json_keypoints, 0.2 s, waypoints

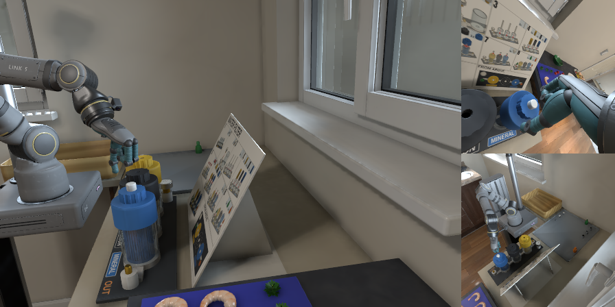R 357 -311 215, 0 0 -100, 71 -71 0, 21, tips 10 1 104, 17 35 54, 4 34 54. Base. Camera 484 -1009 449, 12 95 -29, 99 -14 -5
{"arm": {"points": [357.7, -311.6, 334.9, 342.8, -296.6, 215.0, 371.9, -325.9, 214.9], "thumb": [9.7, 0.6, 104.5], "index": [17.0, 35.0, 53.7], "middle": [4.4, 34.0, 54.0]}, "base": [0.0, 0.0, 0.000]}

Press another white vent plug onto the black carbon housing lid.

{"arm": {"points": [350.8, -235.1, 353.1, 329.2, -213.5, 233.2, 371.7, -256.1, 232.9], "thumb": [12.7, 11.1, 104.5], "index": [17.7, 63.3, 105.6], "middle": [3.4, 64.0, 105.0]}, "base": [0.9, 0.0, 0.000]}
